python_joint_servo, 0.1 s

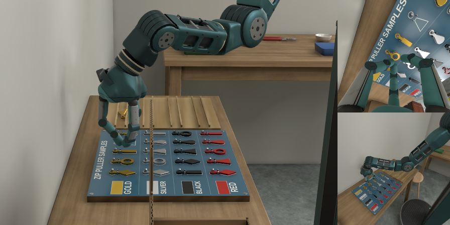R joints -40 32 70 -24 -70 -141, 511 310 868, -1 0 -100, -100 -5 1, 12, tips 0 -7 152, 24 14 153, -7 4 152. Torso joints 716. Base. Camera 461 1393 1302, -4 -94 -33, -100 4 2
arm.servo_j([-0.702, 0.558, 1.218, -0.423, -1.226, -2.454])
arm.gripper.move(0.012)
arm.move_thumb(0.000, -0.007, 0.152)
arm.move_index(0.024, 0.014, 0.153)
arm.move_middle(-0.007, 0.004, 0.152)
torso.move(0.716)
base.move(0.000, 0.000, 0.000)

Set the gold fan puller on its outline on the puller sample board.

arm.servo_j([-0.622, 0.500, 1.340, -0.414, -1.309, -2.496])
arm.gripper.move(0.010)
arm.move_index(0.023, 0.014, 0.153)
arm.move_middle(-0.006, 0.003, 0.151)
